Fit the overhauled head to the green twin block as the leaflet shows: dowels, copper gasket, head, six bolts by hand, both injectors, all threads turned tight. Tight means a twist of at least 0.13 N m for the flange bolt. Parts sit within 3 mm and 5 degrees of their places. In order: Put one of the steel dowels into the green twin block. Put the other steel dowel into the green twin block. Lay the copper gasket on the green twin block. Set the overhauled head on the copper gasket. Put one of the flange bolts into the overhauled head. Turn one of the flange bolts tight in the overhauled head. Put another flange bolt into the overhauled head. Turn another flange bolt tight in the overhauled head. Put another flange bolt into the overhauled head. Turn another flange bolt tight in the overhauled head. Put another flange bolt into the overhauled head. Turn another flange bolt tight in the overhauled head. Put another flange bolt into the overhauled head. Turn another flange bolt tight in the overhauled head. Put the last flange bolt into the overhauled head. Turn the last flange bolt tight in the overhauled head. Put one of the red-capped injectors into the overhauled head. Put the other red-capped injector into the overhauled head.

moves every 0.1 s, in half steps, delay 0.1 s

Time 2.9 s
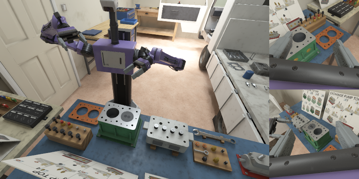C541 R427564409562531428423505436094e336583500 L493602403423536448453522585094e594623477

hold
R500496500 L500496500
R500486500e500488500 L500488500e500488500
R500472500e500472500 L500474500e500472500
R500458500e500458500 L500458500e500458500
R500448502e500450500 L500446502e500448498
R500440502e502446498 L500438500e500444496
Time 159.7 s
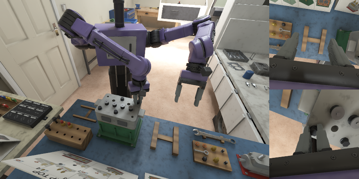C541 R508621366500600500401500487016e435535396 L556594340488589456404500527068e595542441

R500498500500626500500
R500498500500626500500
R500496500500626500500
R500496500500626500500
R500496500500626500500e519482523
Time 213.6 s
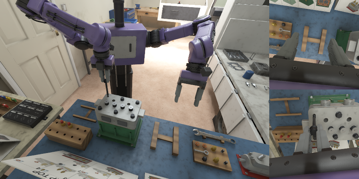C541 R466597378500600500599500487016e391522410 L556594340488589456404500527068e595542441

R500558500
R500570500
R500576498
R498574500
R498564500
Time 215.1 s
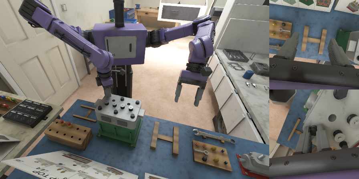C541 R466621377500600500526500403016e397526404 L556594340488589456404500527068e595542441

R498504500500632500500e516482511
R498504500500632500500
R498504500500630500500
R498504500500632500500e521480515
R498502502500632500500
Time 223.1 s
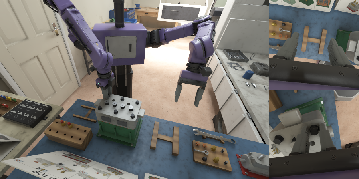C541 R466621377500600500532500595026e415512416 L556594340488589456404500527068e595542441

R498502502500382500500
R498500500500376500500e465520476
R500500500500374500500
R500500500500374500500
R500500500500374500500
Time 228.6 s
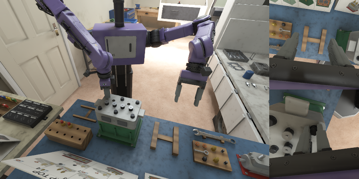C541 R466621377500600500505500600016e411514413 L556594340488589456404500527068e595542441

R500500500500582500500
R500500500500532500510
R500500500500466502500
R500500500500414502500e479514483
R498500500500382500500
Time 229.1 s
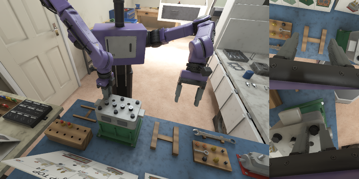C541 R466621377500600500517500599026e412513414 L556594340488589456404500527068e595542441

R498500500502374500500
R498500500500374500500e467522477
R500500500500374500500
R502500500500374500500
R502500500500374500500
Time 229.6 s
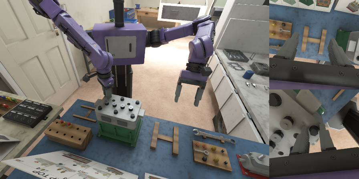C541 R466621377500600500425500567026e404519409 L556594340488589456404500527068e595542441

R500500500500374500500e479520487
R498500500500374500500
R500500502500374500500
R500500500500374500500
R500500500500374500500e486514489
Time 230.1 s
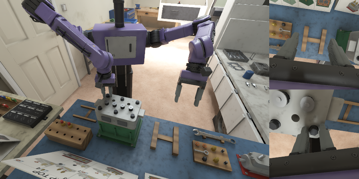C541 R466621377500600500404500472026e399524405 L556594340488589456404500527068e595542441

R500500500500374500500
R500500500500374500500
R500500500500374500500
R500500500500376500500
R500500500500374500500e490510494
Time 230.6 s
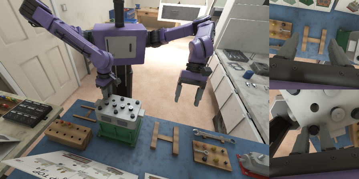C541 R466621377500600500472500404026e396527403 L556594340488589456404500527068e595542441

R500500500500374500500
R500500502502374500500
R500500502502374500500
R500500500500374500500
R500500500500374500500e494506498
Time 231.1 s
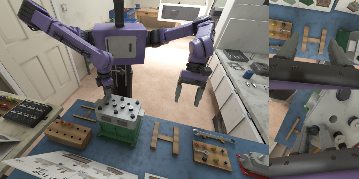C541 R466621377500600500558500419026e395529402 L556594340488589456404500527068e595542441

R500500500500374500500
R500498500500374500500
R500500500500382500500
R500500500500420500500
R500500500500462500500
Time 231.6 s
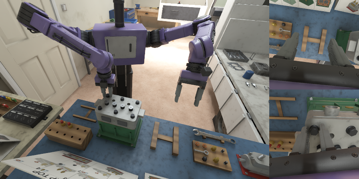C541 R466621377500600500600500502026e393532401 L556594340488589456404500527068e595542441

R500500500500490500500
hold
hold
R500500500500544500474
R500502500500588500500e508490504
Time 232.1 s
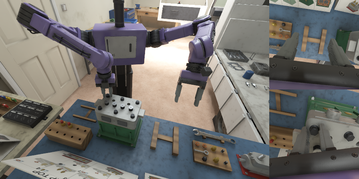C541 R466621377500600500600500505017e393532400 L556594340488589456404500527068e595542441

R500502500500618500500
R500502500500622500500
R500502500500624500500
R500502500500624500500
R500500500500622500500e508488506
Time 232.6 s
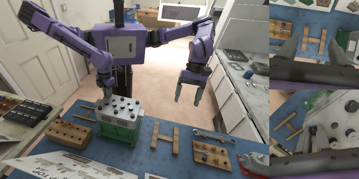C541 R466621377500600500569500427016e394530401 L556594340488589456404500527068e595542441

R500500500500622500500
R500500500500622500500
R500500500500624500500
R500500500500622500500e510486508
R500500500500622500500
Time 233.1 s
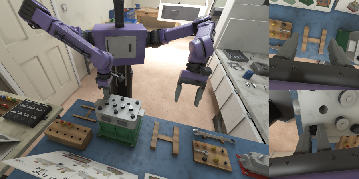C541 R466621377500600500469500405016e396527403 L556594340488589456404500527068e595542441

R500500500500622500500
R500500500500624500500e512484511
R500500500500624500500
R500500500500624500500
R500500500500622500500
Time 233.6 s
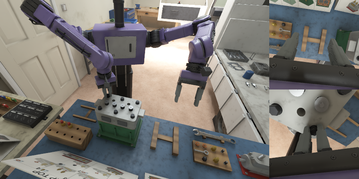C541 R466622377500600500404500473016e399524405 L556594340488589456404500527068e595542441

R500500500500622500500e519478513
R500500500500622500500
R500500500500616500500
R500500500500580500500
R500500500500540500500
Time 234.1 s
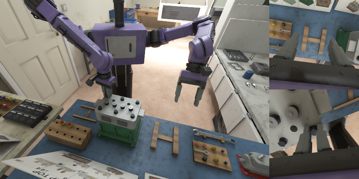C541 R466622377500600500418500558017e403520408 L556594340488589456404500527068e595542441

hold
hold
hold
R498500500500502500511
hold
hold
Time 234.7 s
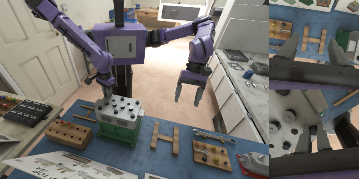C541 R466622377500600500421500562029e403520408 L556594340488589456404500527068e595542441

hold
R500494500500498502500
R500482500498496502500
R500462498496492504500
R496442498492490506500
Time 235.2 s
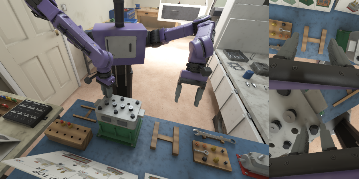C541 R466619377499600499420500560029e403518409 L556594340488589456404500527068e595542441

R478438489490486508500
R451450474488484507500
R422472459488484507503e456490536
R404488446488484507500e449498532
R394496441488484507506e445504530
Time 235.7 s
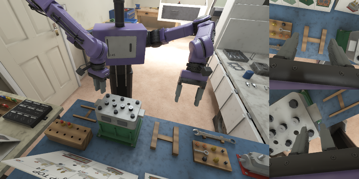C541 R454609371495599489414501550032e395515418 L556594340488589456404500527068e595542441

R392500441488484507500e443508526
R394508443488484507500e447510524
R396522446488482507500e453514516
R406544448486482507500
R418568454484482507500
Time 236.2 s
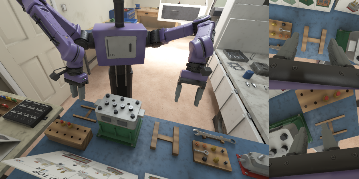C541 R430612358492597479407501538035e383518422 L556594340488589456404500527068e595542441

R434588461484484505500
R445600468486484505500
R455600474488484505500
R461596478488486503500
R469580483490488504500
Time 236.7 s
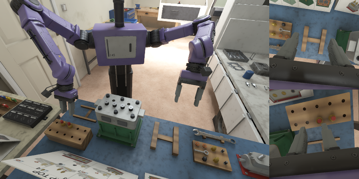C541 R417633350491594468403500526035e380525415 L556594340488589456404500527068e595542441

R478558489492492502500
R488532493
R494514498
R498504500498498500500
hold
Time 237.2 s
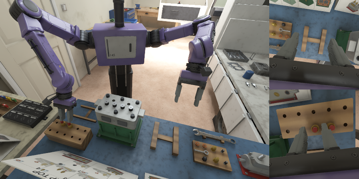C541 R414641349492593464402500522035e380529411 L556594340488589456404500527068e595542441

hold
hold
R500512498
R500526498
R500546498e513522471
R500556498
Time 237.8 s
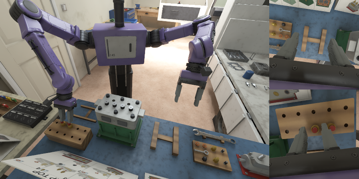C541 R414644349492593464402500521035e381531408 L556594340488589456404500527068e595542441

R500554500
R502542500
R500524500
hold
hold
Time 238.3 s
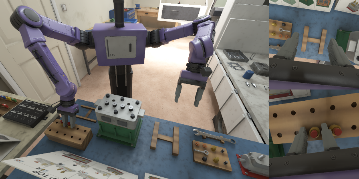C541 R414654348492593464402500521035e382536403 L556594340488589456404500527068e595542441

R500498502500500500466
hold
hold
hold
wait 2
R500486500
